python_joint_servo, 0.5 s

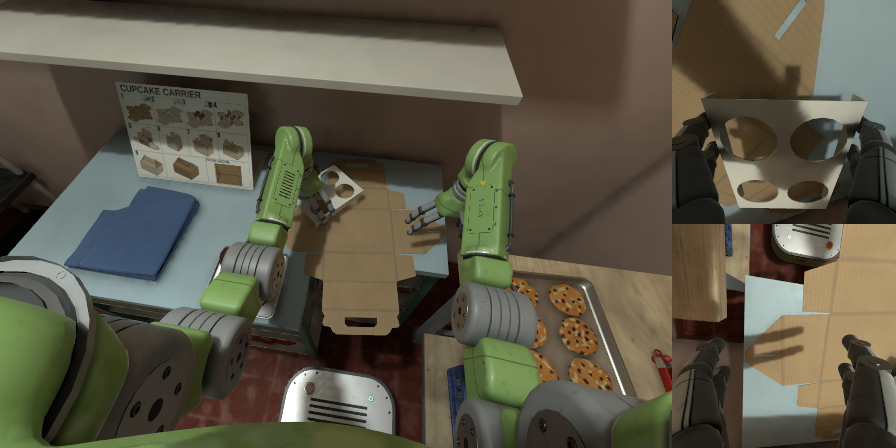R joints 5 0 68 37 137 135 28, 548 -205 94, -2 14 -99, -14 98 14, 126, tips 18 -74 147, 18 74 147, -18 74 147, -18 -74 147. L joints -2 19 31 53 144 120 10, 622 158 49, 10 -9 -99, 67 74 0, 126, tips 18 80 142, 18 -82 141, -18 -81 142, -18 81 142. Torso joints 753. Base. Head 8 57. Camera 104 10 747, 54 8 -84, 14 -99 0
right.servo_j([0.088, -0.007, 1.188, 0.648, 2.399, 2.362, 0.492])
right.gripper.move(0.126)
right.move_thumb(0.018, -0.074, 0.147)
right.move_index(0.018, 0.074, 0.147)
right.move_middle(-0.018, 0.074, 0.147)
right.move_ring(-0.018, -0.074, 0.147)
left.servo_j([-0.034, 0.338, 0.543, 0.930, 2.508, 2.103, 0.167])
left.gripper.move(0.126)
left.move_thumb(0.018, 0.080, 0.142)
left.move_index(0.018, -0.082, 0.141)
left.move_middle(-0.018, -0.081, 0.142)
left.move_ring(-0.018, 0.081, 0.142)
torso.move(0.753)
base.move(0.000, 0.000, 0.000)
head.move(0.141, 0.995)

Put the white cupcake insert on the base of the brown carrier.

right.move_middle(-0.018, 0.073, 0.147)
left.servo_j([-0.123, 0.244, 0.629, 0.957, 2.492, 2.184, -0.143])
left.move_thumb(0.018, 0.079, 0.143)
left.move_index(0.018, -0.077, 0.144)
left.move_middle(-0.018, -0.078, 0.143)
left.move_ring(-0.018, 0.076, 0.144)
